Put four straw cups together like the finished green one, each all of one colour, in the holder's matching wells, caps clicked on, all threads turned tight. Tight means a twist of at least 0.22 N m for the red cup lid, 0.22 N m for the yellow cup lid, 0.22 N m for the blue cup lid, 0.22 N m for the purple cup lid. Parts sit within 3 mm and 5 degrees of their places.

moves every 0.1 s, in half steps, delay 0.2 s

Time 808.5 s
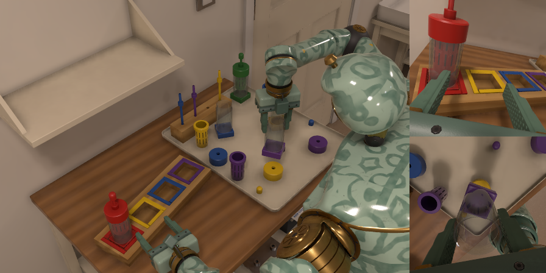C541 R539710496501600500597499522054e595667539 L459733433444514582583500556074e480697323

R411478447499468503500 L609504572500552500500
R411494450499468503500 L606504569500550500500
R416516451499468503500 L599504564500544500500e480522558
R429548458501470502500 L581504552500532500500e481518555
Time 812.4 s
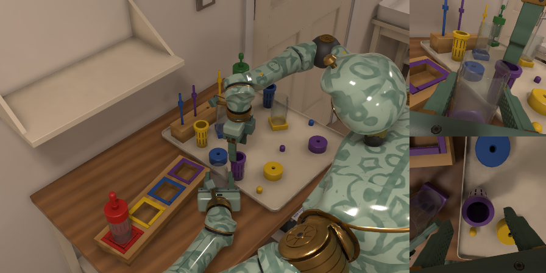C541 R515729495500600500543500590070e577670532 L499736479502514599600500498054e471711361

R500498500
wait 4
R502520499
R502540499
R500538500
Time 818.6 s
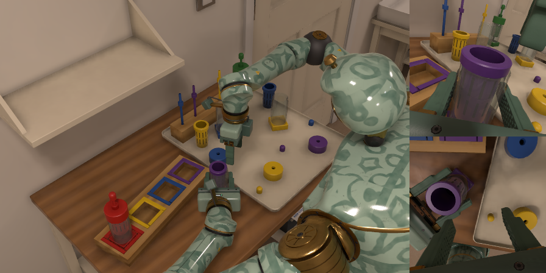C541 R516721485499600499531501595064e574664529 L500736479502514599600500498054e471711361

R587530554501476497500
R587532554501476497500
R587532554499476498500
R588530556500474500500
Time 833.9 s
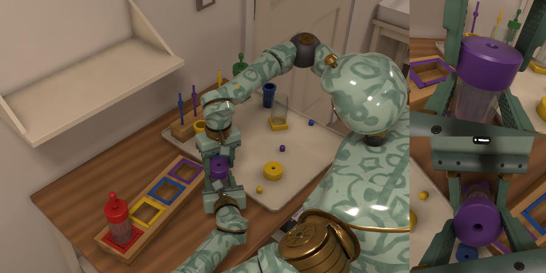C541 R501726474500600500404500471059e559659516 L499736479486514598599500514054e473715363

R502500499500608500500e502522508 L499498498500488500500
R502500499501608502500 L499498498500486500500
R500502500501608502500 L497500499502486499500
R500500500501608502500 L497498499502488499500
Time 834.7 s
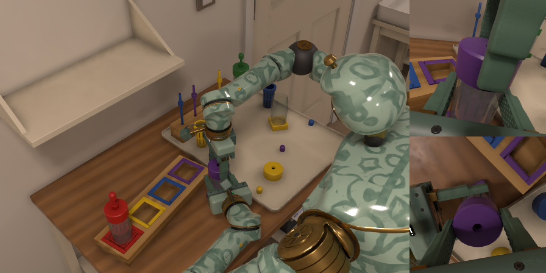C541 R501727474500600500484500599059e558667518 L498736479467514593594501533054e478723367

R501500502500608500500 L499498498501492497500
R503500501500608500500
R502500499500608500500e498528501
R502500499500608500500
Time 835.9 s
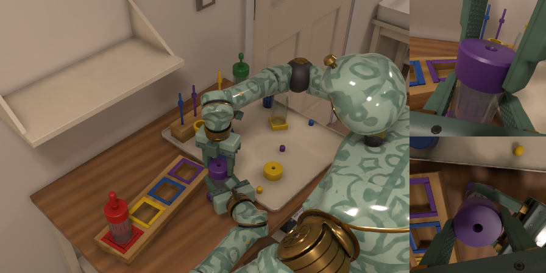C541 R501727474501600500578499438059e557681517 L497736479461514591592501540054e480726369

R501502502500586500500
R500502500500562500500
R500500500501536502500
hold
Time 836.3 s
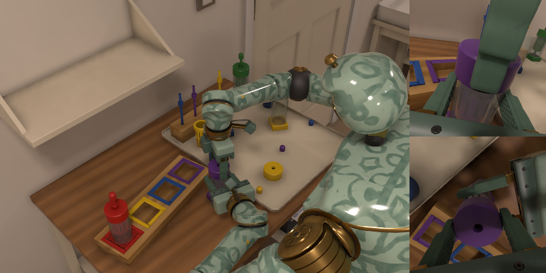C541 R501727474501600499521499402059e558687516 L498736479461514591592500539054e480725368

hold
hold
hold
hold
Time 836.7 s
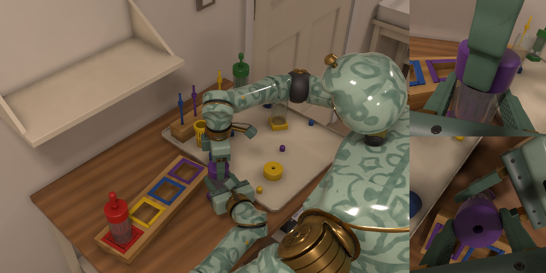C541 R501727474500600499511499401059e558688516 L497736479461514591592500539054e480725368

R500500500502506499500 L501498497500496500500
R500500500502512499500 L499498498500494500500
L499498498500490500500
L499498498500490500500
L501498497500492500500
hold
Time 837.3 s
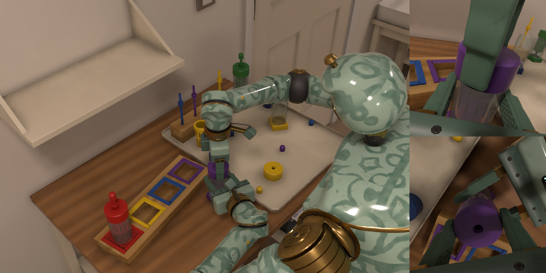C541 R501727474501600500508500400059e557687516 L497736479459514590591500541054e481726369

hold
R500500500501504502513
hold
hold
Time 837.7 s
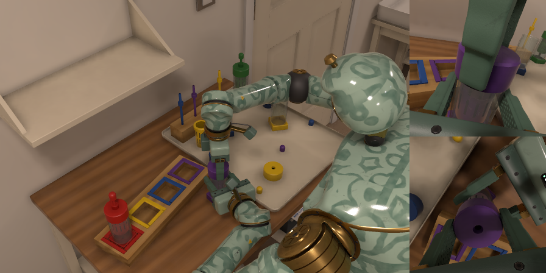C541 R501727474501600500507500400059e557687516 L497736478457514589590500543054e481727369

hold
R502494499
R501466502
R501438511501504502500
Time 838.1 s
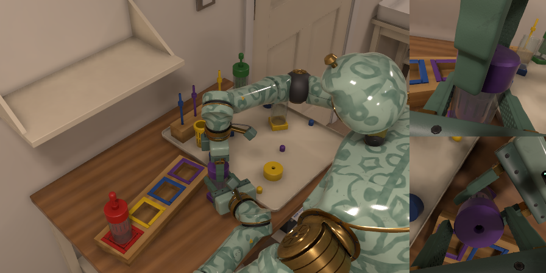C541 R501727474500600500506500400072e558688516 L497736478456514589590500544054e482727370

R496438545504510507500
R489454582504514512500
R487476604505518513500 L501500502
R485492609507520517460
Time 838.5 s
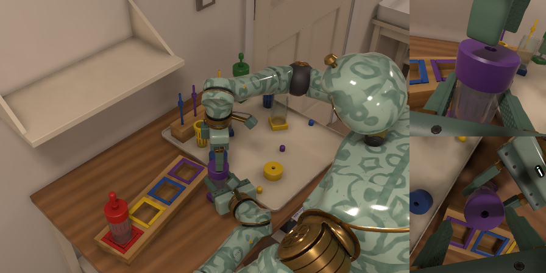C541 R500717481497600502501502400072e561680520 L497736478456514589590500544054e482727369

R484502612506522520460
R484504612506522520470
R484504612507524521500
R484504612505524522500
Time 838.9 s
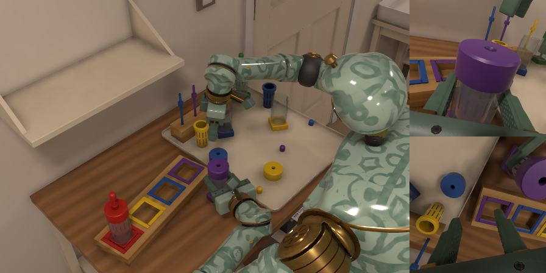C541 R496715505485599506485504401032e570682528 L497736478456513589590500544054e482727370

R484504612503522523500
R484504612502522521500
R485504609504520521500
R485504605503518519500
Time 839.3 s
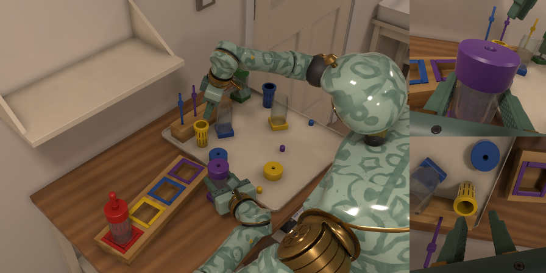C541 R493716529471595513468503405030e577686532 L497736478456514589590500544054e482727370

R489504587501514515500
R491502565501508511500
R493500535
R498500510501502502500
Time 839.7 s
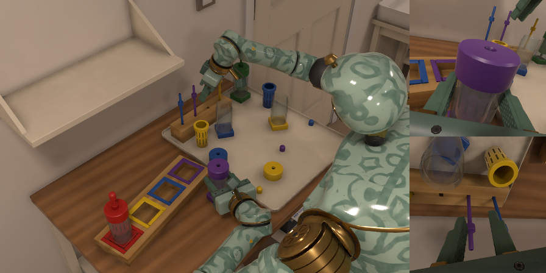C541 R490718550462591517457499410030e579689532 L497736478456514589590500544054e482727370

hold
hold
hold
hold
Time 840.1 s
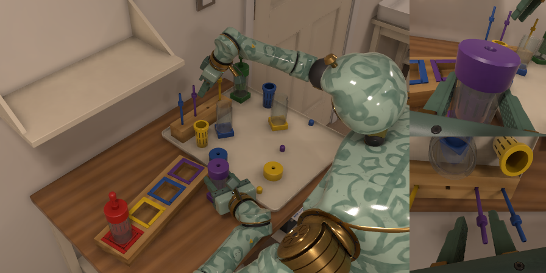C541 R490718553461590518456499410030e579689532 L497736478456514589590500544054e482727370

R499498498
hold
R499498498
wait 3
R485502506500498500500
R468506512502498499500
R464506514502498499500
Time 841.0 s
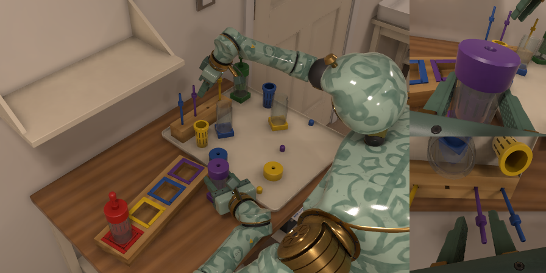C541 R490718553461590518456499410030e579689532 L497736478456514589590500544054e482727370

R471502513502498499500
R480500510
R488500504500500500470
hold
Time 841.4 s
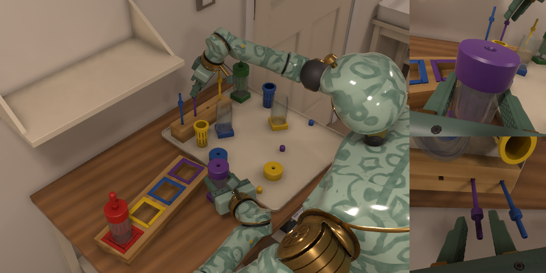C541 R483719556462591518458500409030e572687528 L497736478456513589590500544054e482727370

hold
R500498500
R500494500
R500474500
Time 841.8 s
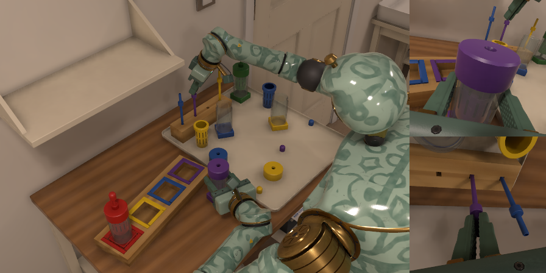C541 R481719556462591518458500409007e570686527 L497736478456514589590500544054e482727370

R502452499
R502440499
R501444497
R506460495
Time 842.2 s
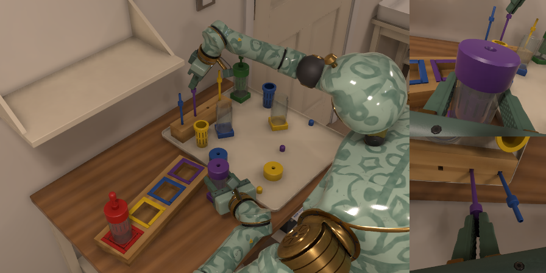C541 R481712556462591518457500410007e569683527 L497736478456514589590500544054e482727370

R513472491501498502500
R518464475500492500500
R522450450500484500500
R523446423500476500500
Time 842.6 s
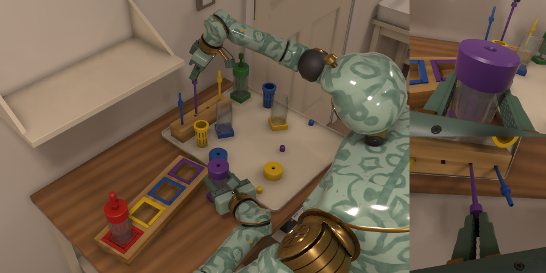C541 R484703554461590517460500408007e571677529 L497736478456514589590500544054e482727370

R524452404500470500500
R523460393499464498500
R520464388499460498500
R519468384499458498500
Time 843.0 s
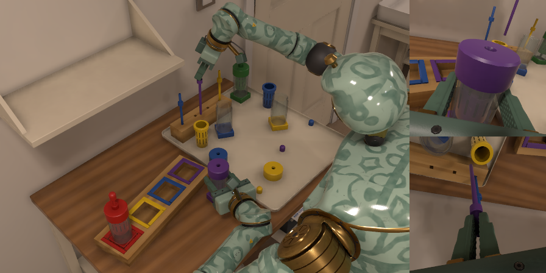C541 R488693535458590509480501402007e576675532 L497736478456513589590500544054e482727370

R520468383499458498500
R521470385499458498500
R521470385497456499500
R520468383498458501500e474494484
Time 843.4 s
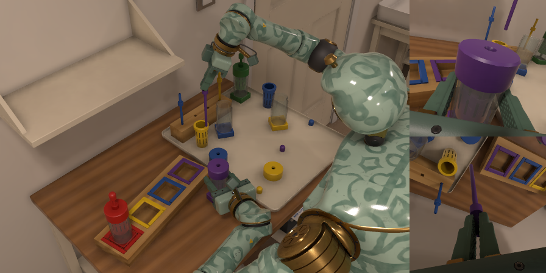C541 R492686511458591497510501400007e575672531 L497736478456513589590500544054e482727370

R520470383500460500500 Le495496503
R521480385499464498500
R521492390499468498500
R517514417498474501500
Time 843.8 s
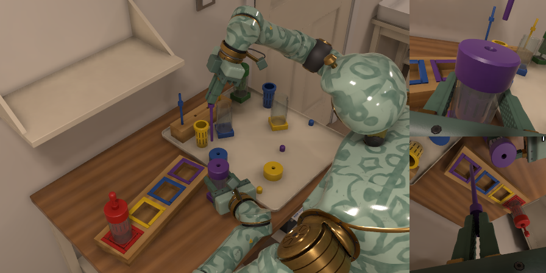C541 R497680487461591485537500407007e569670527 L497736478456513589590500544054e481727370

R511530447498482501500
R504524478
R503508492
R501500497500498500500
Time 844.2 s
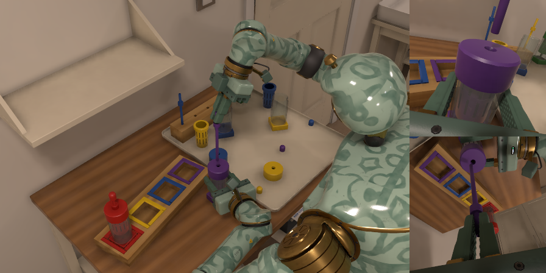C541 R499684474463590479549500413007e566674525 L497736478456514589590500544054e481727370

hold
hold
R502504499
R504510498
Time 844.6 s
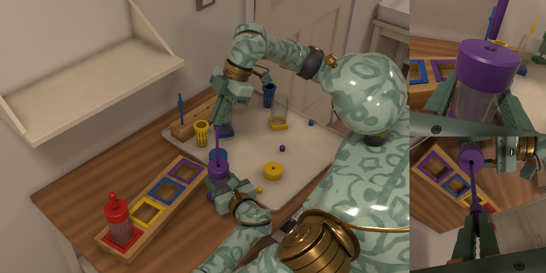C541 R499685474463590479550500414007e566674525 L497736478456514589590500544054e481727370

R504514498
R502518499
R500530500
R500544500
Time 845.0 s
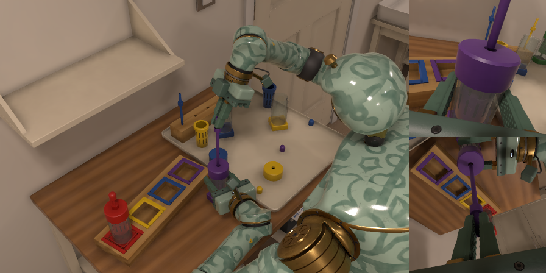C541 R499688474463590479550500414007e566676525 L497736478456514589590500544054e481727370

R500566500
R500586500
R503594501
R502588499
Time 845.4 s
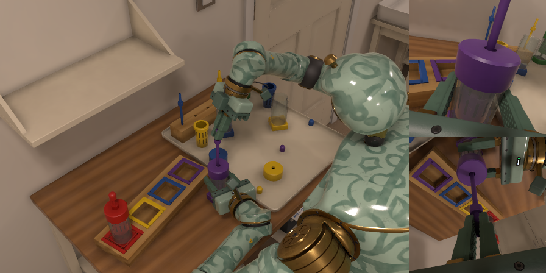C541 R499702474463590479550500414007e568686526 L497736478456514589590500544054e481727370

R502570499
R500548500
R500522500
R502506499
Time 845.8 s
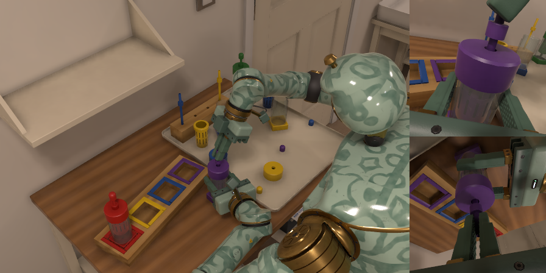C541 R499717474463590479550500414007e572697526 L497736478456514589590500544054e481727370

R502500499
hold
R500500500500500500526
hold
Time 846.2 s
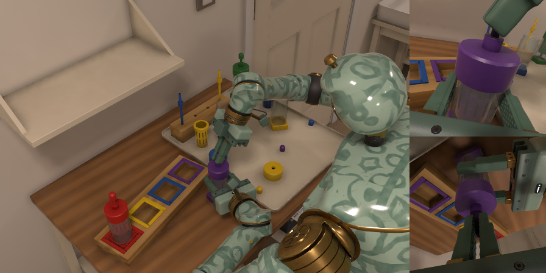C541 R499718474463590479550500414007e572697526 L497736478456513589590500544054e481727370

hold
hold
R502494499
R506466503501502497500
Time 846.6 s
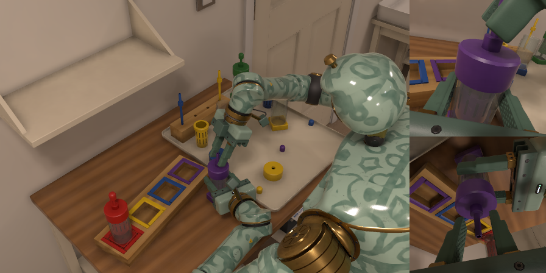C541 R499718474463590479550500414033e572697526 L497736478456514589590500544054e481727370

R515444512
R542462537503504492500
R569498563504508487500
R583528576505510484500
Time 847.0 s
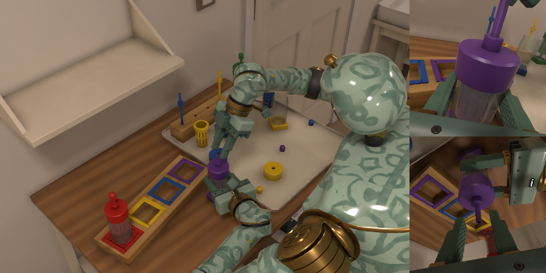C541 R503711477465592480549500413033e574691529 L497736478456513589590500544054e481727370

R583542576504510482500
R581548573506510481500
R581550573508512480500
R582550575509512479500
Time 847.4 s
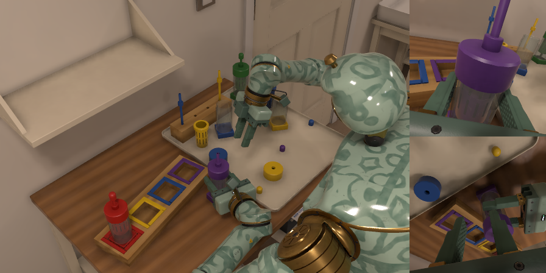C541 R521718494475596486542497409033e591692537 L497736478456514589590500544054e481727370

R582548575509512479500
R582550575509512479500
R581554573508512480500
R576560569509510482500
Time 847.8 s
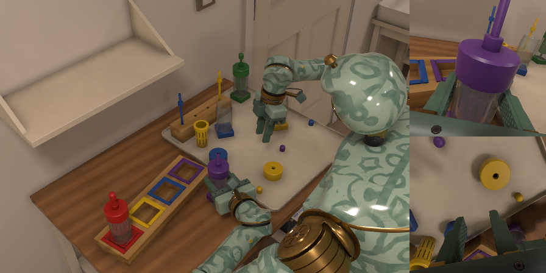C541 R536727507487599493534498406033e605692540 L497736478456514589590500544054e481727370

R565564561509510486500
R546562541506508490500
R528554524505506493500
R513534511
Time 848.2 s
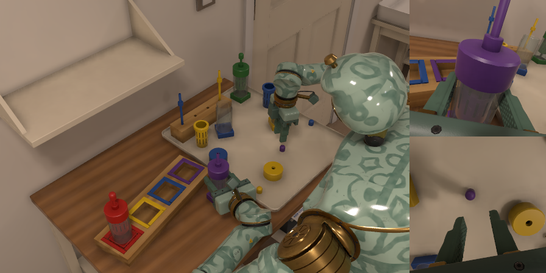C541 R551740521497600498527499404033e620692540 L497736478456514589590500544054e481727370

R504510503501500497500
hold
hold
R499518498
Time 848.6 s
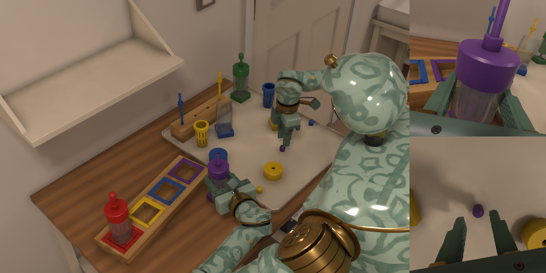C541 R553746523501600500525500403033e623694539 L497736478456514589590500544054e481727370

R499534498501500502500
R501536497
R501528497
R500518500
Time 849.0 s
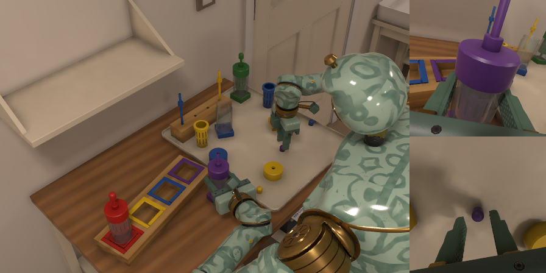C541 R553751523500600500525500403033e623696539 L497736478456514589590500544054e481727370

R500510500
hold
hold
R502500499500500500467
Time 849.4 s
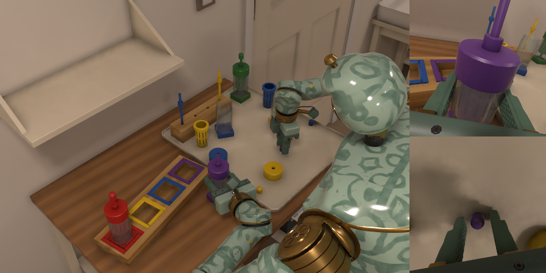C541 R553755523500600500525500403033e624698538 L497736478456514589590500544054e481727370

hold
hold
hold
R499494498
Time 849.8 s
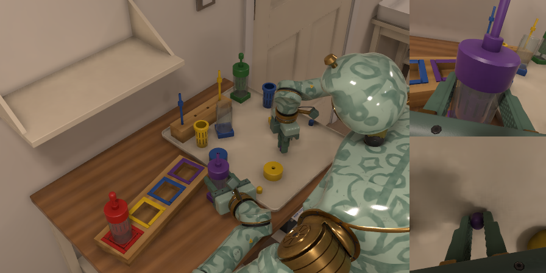C541 R553755523500600500525500403017e624698538 L497736478456514589590500544054e481727370

R495470496
R490442489
R474428475
R455426458
R445432445
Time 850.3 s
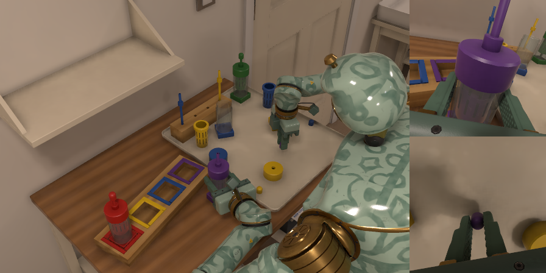C541 R551747522500600500525501403017e620695539 L497736478456514589590500544054e481727370

R440440441
R437444440
R435446439
R434446438
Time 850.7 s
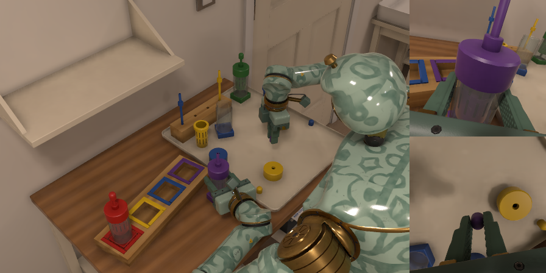C541 R539733510500600500525500403017e601691539 L497736478456513589590500544054e481727370

R434446438
R435448439
R435448439
R436446438
